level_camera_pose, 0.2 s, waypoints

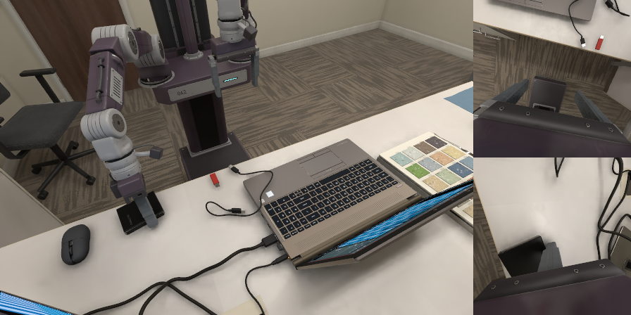R -260 537 321, 17 93 -33, 43 -37 -82, 0. L -29 370 672, 0 100 0, -92 0 -38, 110. Camera 555, -6 71 70, 100 8 0
R435634330517593467543463418000 L493592418500600500408500462110

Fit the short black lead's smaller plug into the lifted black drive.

R435634332518593468546463419000 L493593418500600500408500462110
